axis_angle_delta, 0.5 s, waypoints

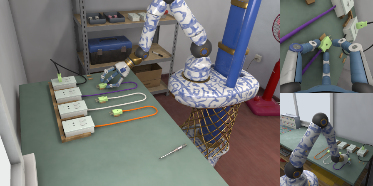R 552 -117 25, 82 0 -58, 29 -87 41, 35, tips 0 -25 147, 22 12 147, -22 13 146. Base. Camera 861 966 686, -36 -76 -54, -92 40 5

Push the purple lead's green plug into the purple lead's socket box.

position: 0.2 0.1 -0.3; rotation: -0.17 -0.89 -0.42 0.1; gripper: 3.5; thumb: 0.0 0.1 0.0; index: -0.1 -0.1 0.0; middle: 0.1 -0.1 0.0
base: 0.0 0.0 0.0
